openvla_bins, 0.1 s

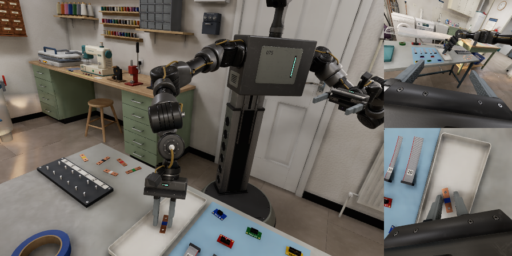R -80 255 583, -10 99 1, -99 -10 4, 28. L 500 -81 765, -88 30 -36, -46 -42 78, 110. Camera 1292, 8 -91 -40

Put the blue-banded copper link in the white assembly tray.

129 120 127 128 128 128 65 128 128 128 128 128 128 255
